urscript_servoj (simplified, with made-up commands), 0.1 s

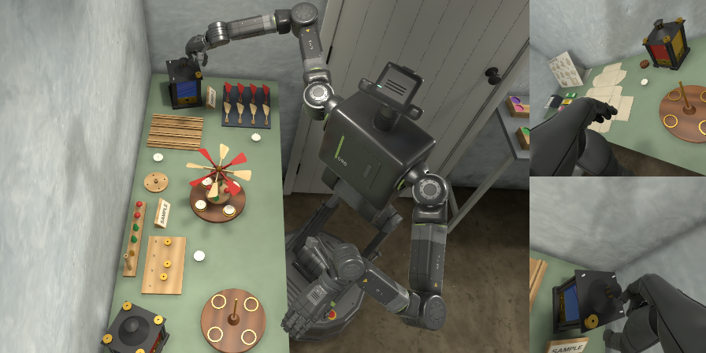R joints 71 130 -88 96 65 -55 47, 73 -780 244, -18 -7 -98, 34 -94 0, 22, tips 15 21 124, 15 73 126, 6 44 74, -10 40 66, -21 39 60. L joints 56 40 -37 116 44 -102 46, 483 203 287, 0 0 -100, -100 0 0, 96, tips 15 12 123, 21 -106 124, 4 -106 125, -13 -107 122, -28 -104 102. Torso joints 363. Base. Camera 939 374 1521, -45 -37 -81, -74 67 10
right: servoj([1.2436, 2.2639, -1.5366, 1.6800, 1.1344, -0.9542, 0.8275])
right: rq_move(195)
right: set_thumb([0.015, 0.021, 0.124])
right: set_index([0.015, 0.073, 0.126])
right: set_middle([0.006, 0.044, 0.074])
right: set_ring([-0.010, 0.040, 0.066])
right: set_little([-0.021, 0.039, 0.060])
left: servoj([0.9743, 0.6932, -0.6524, 2.0180, 0.7631, -1.7844, 0.7957])
left: rq_move(0)
left: set_thumb([0.015, 0.012, 0.123])
left: set_index([0.021, -0.106, 0.124])
left: set_middle([0.004, -0.106, 0.125])
left: set_ring([-0.013, -0.107, 0.122])
left: set_little([-0.028, -0.104, 0.102])
set_torso([0.363])
set_base([0.000, 0.000, 0.0000])

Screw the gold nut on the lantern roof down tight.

right: servoj([1.3044, 2.3084, -1.5405, 1.6428, 1.2752, -0.8905, 0.7313])
right: rq_move(197)
right: set_middle([0.006, 0.043, 0.074])
